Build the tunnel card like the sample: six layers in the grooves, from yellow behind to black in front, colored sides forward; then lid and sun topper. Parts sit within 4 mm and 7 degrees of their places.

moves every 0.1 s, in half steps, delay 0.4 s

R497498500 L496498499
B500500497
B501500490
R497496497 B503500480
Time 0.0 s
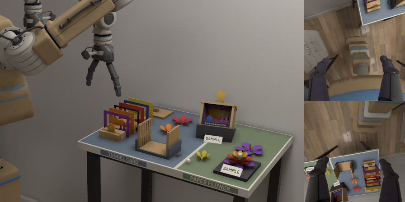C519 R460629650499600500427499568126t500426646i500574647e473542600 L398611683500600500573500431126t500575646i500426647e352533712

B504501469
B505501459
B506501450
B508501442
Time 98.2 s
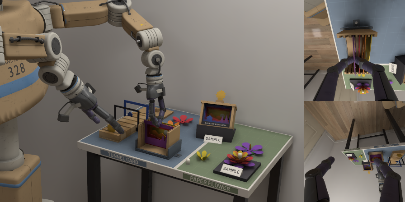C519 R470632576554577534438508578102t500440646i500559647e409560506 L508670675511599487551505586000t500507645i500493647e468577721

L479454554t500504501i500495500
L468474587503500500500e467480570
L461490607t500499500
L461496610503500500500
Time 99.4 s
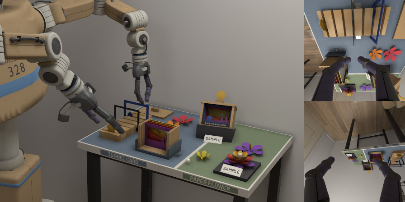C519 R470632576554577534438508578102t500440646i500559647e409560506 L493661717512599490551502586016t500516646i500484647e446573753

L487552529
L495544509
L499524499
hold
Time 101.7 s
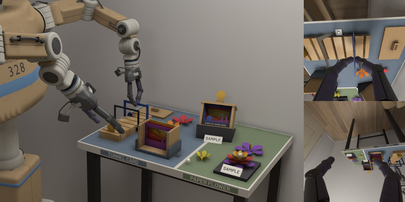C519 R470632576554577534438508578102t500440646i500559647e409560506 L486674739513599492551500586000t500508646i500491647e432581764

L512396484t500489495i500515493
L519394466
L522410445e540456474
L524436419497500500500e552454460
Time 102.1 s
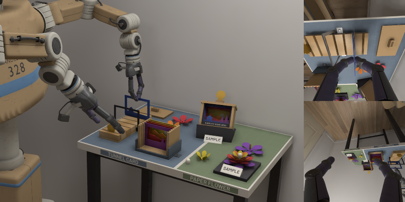C519 R470632576554577534438508578102t500440646i500559647e409560506 L487666738513599492551500586000t500507645i500493646e431580764

L524466401e557460454
L524488392497500497500e561472447
L525498388497500497500e562480443
L522504391496500499500e560486439
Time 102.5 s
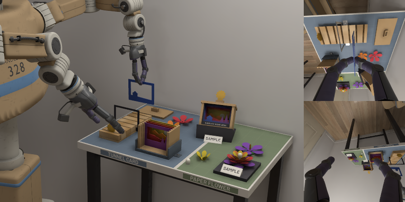C519 R470631576554577534438508578102t500440646i500559647e409560506 L491647731514599492551500586000t500506645i500493646e435574762

L522504388496500499500e560486430
L524502390497500497500
L524504390496500496500
L521502395
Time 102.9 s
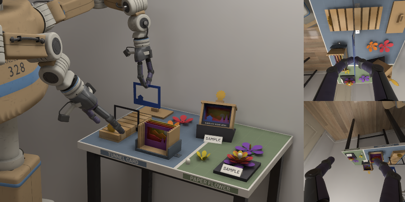C519 R470632576554577534438508578102t500440646i500559647e409560506 L497645709515598490551501586000t500506645i500493646e446567752

L518502408496500499500
L514500430
L510500450497500497500
L503498473
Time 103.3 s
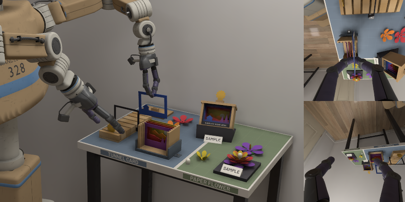C519 R470632576554577534438508578102t500440646i500559647e409560506 L503647686516598488551502586000t500506645i500493646e458565737

hold
hold
hold
L499498501
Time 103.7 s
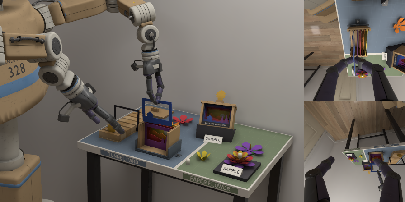C519 R470632576554577534438508578102t500440646i500559647e409560506 L506647672517598487551503586000t500506645i500493646e464565725

hold
L497502503
L496510504
L495514506500502503500
L493512507
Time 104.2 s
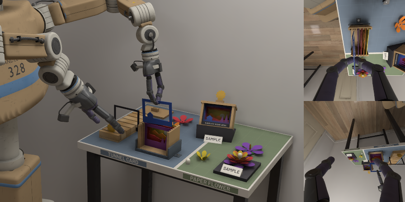C519 R470632576554577534438508578102t500440646i500559647e409560506 L506647672517598486551503586000t500506645i500493646e464565725

L493508505
L496510502
L499514499501500501500
L503524497503500505500
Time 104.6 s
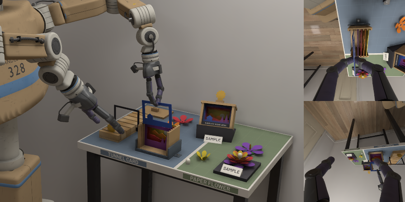C519 R470632576554577534438508578102t500440646i500559647e409560506 L506649673516598486551504586000t500506645i500493646e465567725

L504534496505500507500
L504544496503500505500e514520469
L501552499503500503500e511524475
L500556500
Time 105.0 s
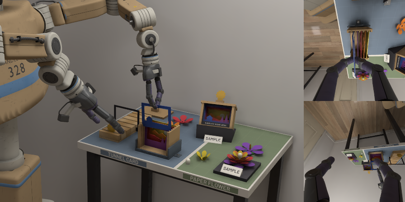C519 R470632576554577534438508578102t500440646i500559647e409560506 L505652673515598487551504586000t500506645i500493646e465568725

L497548500
L497534500
L496520502
hold
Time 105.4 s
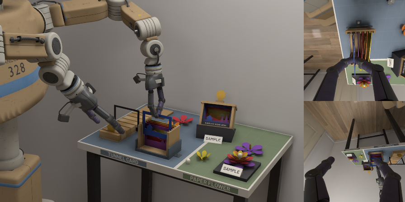C519 R470632576554577534438508578102t500440646i500559647e409560506 L507662672511599489551504586000t500506645i500493646e468572720

hold
hold
L499498501t500495498i500508496
L499496501t500501500i500501500
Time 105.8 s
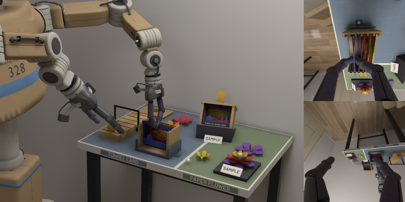C519 R470632576554577534438508578102t500440646i500559647e409560506 L506670672511599489551503586000t500506645i500493646e468577718

L499494501t500502500i500498500
L499490501t500504500i500496500
L496470504t500509500i500492500
L488452513t500510500i500492499
L471454541t500507501i500495500
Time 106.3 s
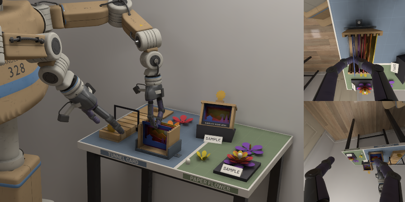C519 R470632576554577534438508578102t500440646i500559647e409560506 L506670672511599489551503586000t500507646i500492647e468577718

L456470570t500502500i500498500
L447486589503498500500
L444494592
L446498594e449500581
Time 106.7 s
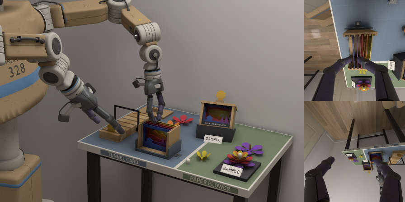C519 R470632576554577534438508578102t500440646i500559647e409560506 L505663674512599489551503586014t500516646i500485646e467574721

L444498592e443500575
L443498594503500500500
L443498591
L443500591503500500500
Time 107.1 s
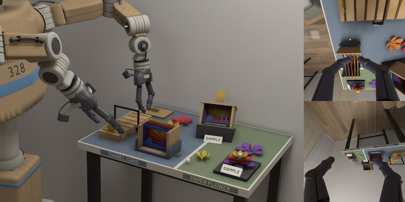C519 R470632576554577534438508578102t500440646i500559647e409560506 L495661692512599490550502586016t500516646i500484647e459572738

L448508585
L460530566503500500500
L475550540
L488552516
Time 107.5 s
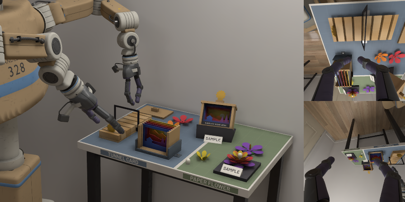C519 R470632576554577534438508578102t500440646i500559647e409560506 L484661711513599491550501586016t500516646i500484647e445574755

L495542503
L496522499
hold
hold
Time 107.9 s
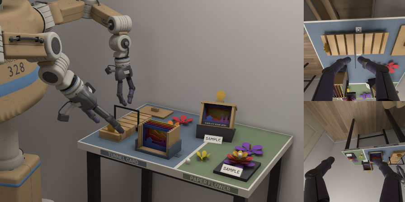C519 R470631576554577534438508578102t500440646i500559647e409560506 L477669723513599492551500586016t500516646i500484647e433579763

hold
L499498499t500496500i500505500
L500500497
Li500505500
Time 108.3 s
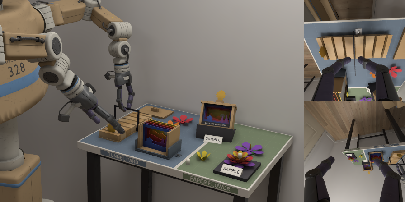C519 R470632576554577534438508578102t500440646i500559647e409560506 L476673723513599492550500586016t500516646i500484647e433581763

Lt500496500i500505500
Lt500496500i500505500
L497496500i500505500
Lt500496501i500505500
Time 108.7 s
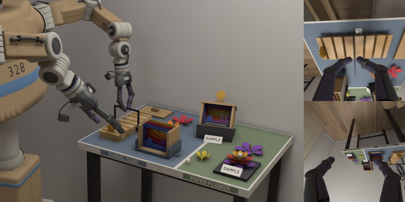C519 R470632576554577534438508578102t500440646i500559647e409560506 L477674723513599492550500586009t500513646i500487647e434581763

L499492499t500496501i500504500
L501468496t500499499i500504498
L505440494t500495497i500510495
L511410491t500492494i500516491
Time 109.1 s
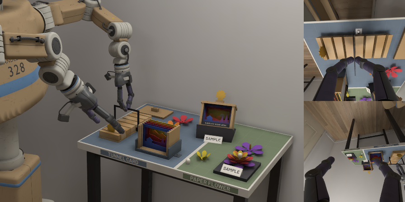C519 R470632576554577534438508578102t500440646i500559647e409560506 L477674723513599492550500586001t500509646i500492647e434581763

L515396484t500490495
L522396466500500500500t500490495i500515492e529454480
L532408446i500515493e547438462
L540440423497500500500e561436444
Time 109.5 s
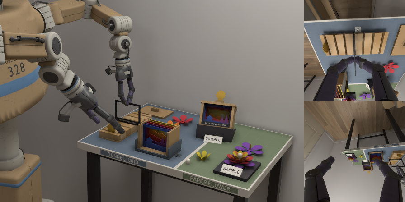C519 R470632576554577534438508578102t500440646i500559647e409560506 L478666723513599492550500586000t500508646i500494646e433580764

L543470404
L545492395497500497500
L545502393496500496500
L544504394
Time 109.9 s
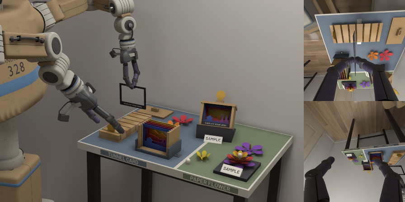C519 R470632576554577534438508578102t500440646i500559647e409560506 L484647715514599492550500586000t500508645i500495646e438571760

L541506394494500497500
L540504401
L536504412496500496500
L529502429
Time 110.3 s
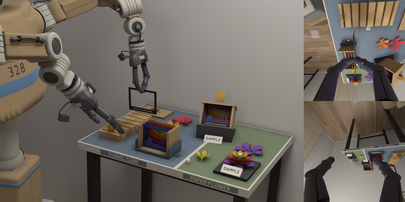C519 R470632576554577534438508578102t500440646i500559647e409560506 L494645694515598490550501586000t500508645i500495646e452563745

L519502452497500497500
L507498477
hold
hold
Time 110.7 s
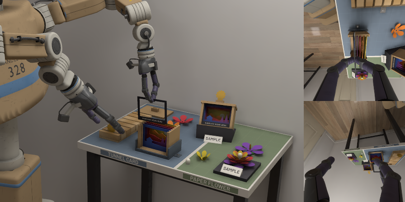C519 R470632576554577534438508578102t500440646i500559647e409560506 L502647674516598488550503586000t500508645i500495646e462563728

hold
L499498501
hold
L497502500
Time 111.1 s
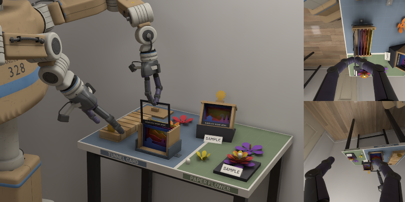C519 R470632576554577534438508578102t500440646i500559647e409560506 L504647669516598487550503586000t500508645i500495646e465564722

L496508502500502500500
L495512503e501502499
L493510505
L492508503
L496510502
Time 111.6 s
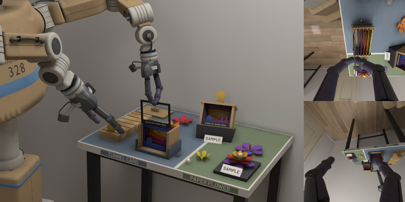C519 R470632576554577534438508578102t500440646i500559647e409560506 L504648669516598487550503586000t500508645i500495646e465564722

L501516499500500503500
L505522497503500505500
L504534496505500507500
L503546497503500505500
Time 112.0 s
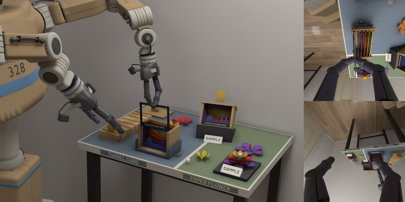C519 R470632576554577534438508578102t500440646i500559647e409560506 L503650670516598487551503586000t500508645i500495646e465564723

L501554499502500504500
L499556501
L497548500
L497534500
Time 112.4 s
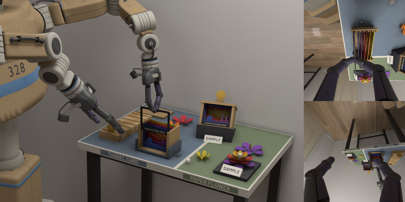C519 R470632576554577534438508578102t500440646i500559647e409560506 L504655669513598488551504586000t500508645i500495646e467567720

L497520500
hold
hold
hold
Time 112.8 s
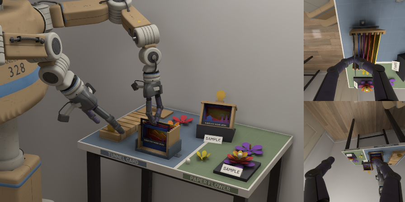C519 R470632576554577534438508578102t500440646i500559647e409560506 L505667669511599489551504586000t500508645i500495646e469574717

hold
hold
L497498503
hold
L497498503
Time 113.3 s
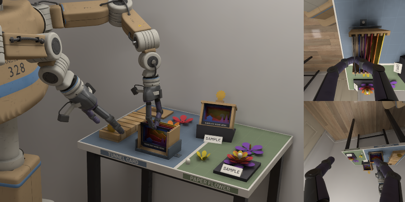C519 R470632576554577534438508578102t500440646i500559647e409560506 L505670669511599489551504586000t500508645i500494646e469576717

L497498503
hold
Lt500493497i500511495
Lt500498499i500504499
L497496503t500501500i500499500
L497494503t500504500i500497500
L497490503t500506500i500496499
L498470509t500517500i500484499
L497452524500500497500t500519501i500485500
L498460560498500496500t500510501i500489501e480474552
L497484594497502495500t500501501e469490580
